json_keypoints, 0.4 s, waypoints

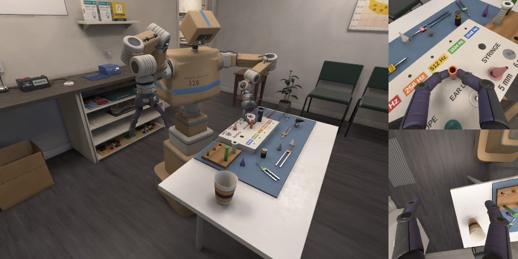R 417 -527 251, 0 0 -100, 0 100 0, 126, tips 0 -74 146, 0 74 147. L 437 122 83, 61 -35 -71, -51 -86 -1, 9, tips 0 13 146, 0 -13 146. Base. Camera 1064 -828 634, -68 55 -49, 62 78 2
{"right": {"points": [417.6, -527.4, 371.4, 417.3, -600.2, 251.3, 417.4, -454.1, 251.6], "thumb": [0.0, -74.4, 146.1], "index": [0.0, 73.6, 146.7]}, "left": {"points": [364.4, 163.5, 168.5, 429.8, 109.2, 82.5, 444.6, 134.1, 82.9], "thumb": [0.0, 12.8, 145.6], "index": [0.0, -12.7, 146.2]}, "base": [0.0, 0.0, 0.000]}

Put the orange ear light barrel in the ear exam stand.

{"right": {"points": [417.4, -527.2, 371.6, 417.2, -600.1, 251.6, 417.3, -454.0, 251.7]}, "left": {"points": [365.1, 164.0, 164.2, 432.0, 113.2, 77.9, 442.2, 130.4, 78.0], "thumb": [0.0, 13.8, 145.6], "index": [0.0, -11.7, 146.2]}, "base": [0.5, -0.7, 0.000]}
